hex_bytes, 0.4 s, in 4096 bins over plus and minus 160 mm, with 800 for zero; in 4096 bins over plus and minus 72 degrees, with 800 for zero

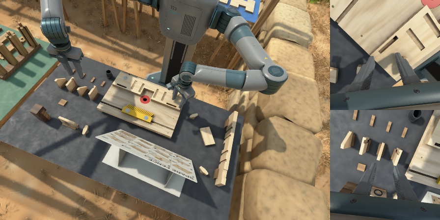R -351 748 582, 0 100 1, 98 0 -17, 42. L 180 846 519, 1 100 1, -59 0 81, 52. Base. Camera 1748, 11 87 48, 99 -13 0

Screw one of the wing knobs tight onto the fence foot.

8057F9801800800800AC75979267FE8037FF6FA980800800800
